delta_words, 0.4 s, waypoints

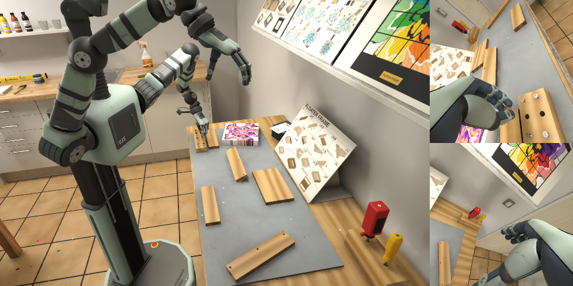R 17 209 637, 0 100 0, 93 0 -37, 81, tips 13 -10 103, 18 89 104, 3 90 105, -11 90 102. L -115 715 1258, 0 100 0, -62 0 78, 1, tips 13 -33 104, 20 -48 105, 5 -46 105, -8 -34 52. Base. Camera 816, -3 53 85, 100 7 0

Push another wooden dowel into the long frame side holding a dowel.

R near 1 L right 1 near 3 close 1t500496499i499503499m500503499r500499498 B500501501
